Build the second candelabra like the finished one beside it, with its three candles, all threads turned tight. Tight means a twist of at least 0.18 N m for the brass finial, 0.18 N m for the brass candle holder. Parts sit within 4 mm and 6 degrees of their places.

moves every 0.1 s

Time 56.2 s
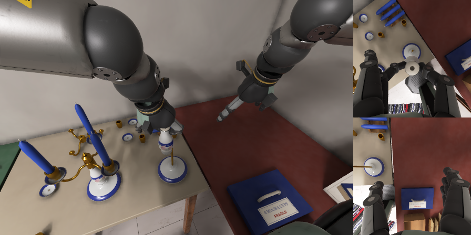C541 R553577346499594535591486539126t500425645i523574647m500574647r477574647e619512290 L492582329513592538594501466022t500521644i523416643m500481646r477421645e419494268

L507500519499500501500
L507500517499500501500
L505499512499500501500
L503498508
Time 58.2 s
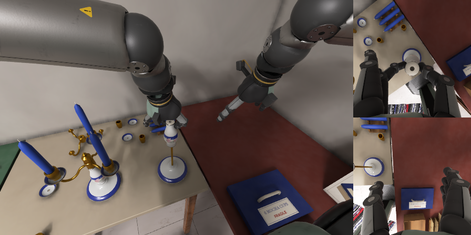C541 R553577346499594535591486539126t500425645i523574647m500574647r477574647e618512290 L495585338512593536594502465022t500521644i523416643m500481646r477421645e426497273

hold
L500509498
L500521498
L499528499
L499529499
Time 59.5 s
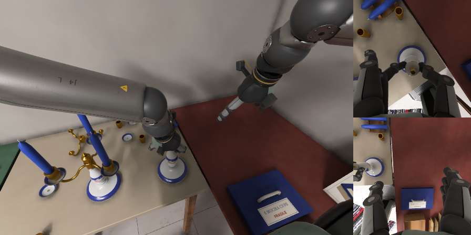C541 R553578346499594535591486539126t500425645i523574647m500574647r477574647e618512290 L495618338512593536594502466022t500521644i523416643m500481646r477421645e428513285

L499507498
L499504498
hold
hold
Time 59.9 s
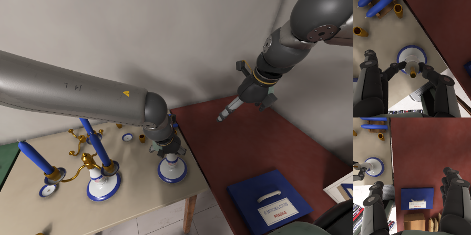C541 R553578346499594535591486539126t500425645i523574647m500574647r477574647e618512290 L495621338512592536594502466022t500521644i523416643m500481646r477421645e428515286

L499500498t500483493i500496498m500527488r500501500
L499500498500499501500t500494498i500499499m500510497
Lt500501500i500501500m500500501r500499500
L499500499500501500500i500501501m500499500r500499500
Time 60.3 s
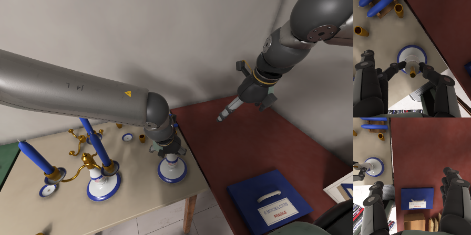C541 R553578346499594535591486539126t500425645i523574647m500574647r477574647e618512290 L495621338511593536594502466024t500522644i523415643m500480646r477422645e429515287

Li500503502
Lt500501500m500500499
Lt500503500i500497498m500496500r500496498
Lt500508500i500490494m500491500r500489494
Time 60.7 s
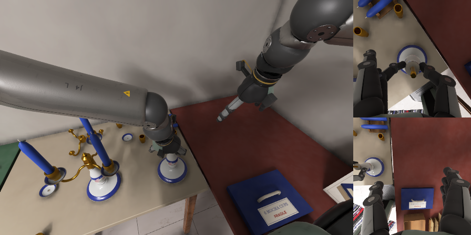C541 R553578346499594535591486539126t500425645i523574647m500574647r477574647e618512290 L495621338511593536594502465028t500524644i523417644m500479646r477421645e429515287

L499499498t500510500m500490500r500484490
Li500490493m500494500r500484489
L500499499500499500500t500503500i500491493r500488491
L500499499i500492494r500491493
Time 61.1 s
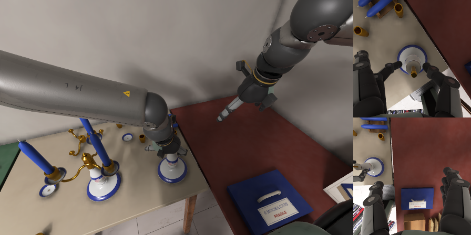C541 R553578346499594535591486539126t500425645i523574647m500574647r477574647e618512290 L495621338511593536594502466045t500533644i523405636m500470646r477404634e429515287

Li500493494
Lr500496497
Li500497497
L499498499i500498498
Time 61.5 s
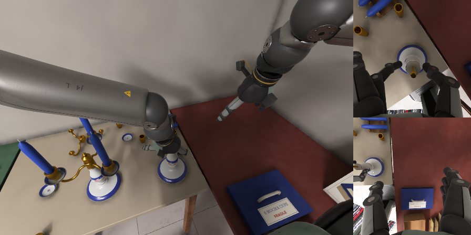C541 R553578346499594535591486539126t500425645i523574647m500574647r477574647e618512290 L495621338511593536594502466045t500532644i523399630m500470646r477397629e429515287

L499489499
L499479499
L498471501500499500500
L497465504
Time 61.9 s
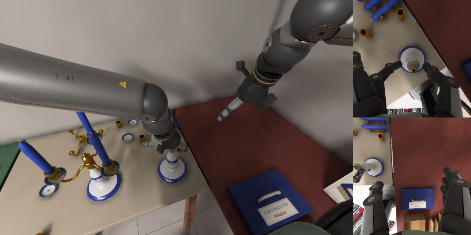C541 R553578346499594535591486539126t500425645i523574647m500574647r477574647e618512290 L495613338511593536594502467045t500532644i523398629m500470646r477397629e428511284

L494464510500498500500
L492464517501498500500
L488464524501498500500e501486490
L484461529501497500500
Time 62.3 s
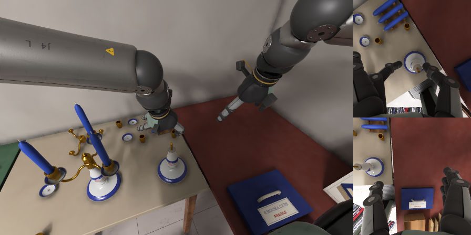C541 R553578346499594535591486539126t500425645i523574647m500574647r477574647e618512290 L492598346510592537595502469045t500532644i523398629m500470646r477397629e427504279

L481462530501497500500
L479463532501497500500
L477464533502497500500
L476466532502497500500
